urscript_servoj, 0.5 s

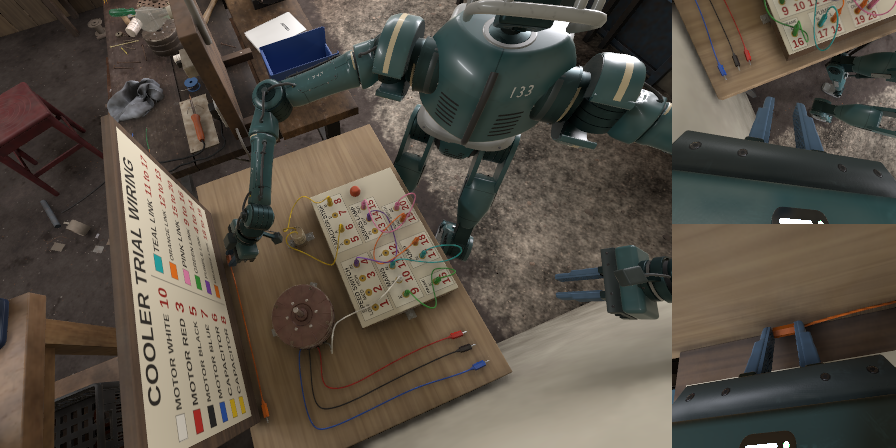R joints 72 57 -89 78 42 -62 -98, 596 -490 781, 45 -45 -77, 71 71 0, 27. L joints 99 75 -87 110 118 -78 -44, 420 263 980, 9 -51 -85, -98 -19 1, 25. Torso joints 306. Base. Camera 698 -47 1598, -35 -23 -91, -40 91 -8
servoj([1.2589, 1.0033, -1.5550, 1.3535, 0.7377, -1.0897, -1.7102]) # right
rq_move(193) # right
servoj([1.7347, 1.3064, -1.5118, 1.9118, 2.0648, -1.3648, -0.7676]) # left
rq_move(196) # left
set_torso([0.306])
set_base([0.000, 0.000, 0.0000])

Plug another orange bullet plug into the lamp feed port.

servoj([1.1841, 1.4027, -1.5528, 1.8457, 0.6598, -1.1178, -1.5850]) # right
rq_move(214) # right
servoj([1.7343, 1.3056, -1.5120, 1.9101, 2.0647, -1.3649, -0.7685]) # left
set_base([0.000, 0.000, -0.0006])
